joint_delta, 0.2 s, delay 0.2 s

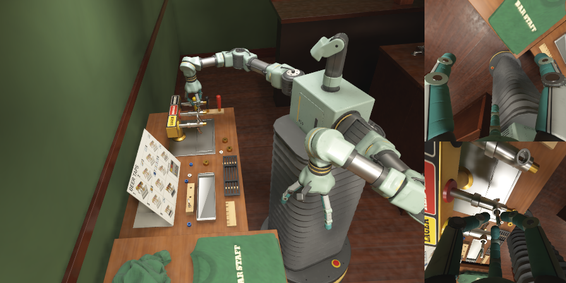R joints 85 79 -84 72 -127 114 -17, 401 -627 249, -5 4 -100, -88 46 6, 23, tips 0 -19 146, 17 9 147, -17 10 147. L joints 129 71 -97 121 -116 140 -33, 334 357 451, 0 0 -100, 84 -54 0, 142, tips 0 82 147, 71 -41 147, -71 -41 147. Torso joints 427. Base. Camera 758 808 1204, -22 -73 -65, -93 35 -8

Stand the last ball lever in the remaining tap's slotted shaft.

R562475509565444604533503t500498500i501501500m499501500 L500500500499500500500500 B500500500
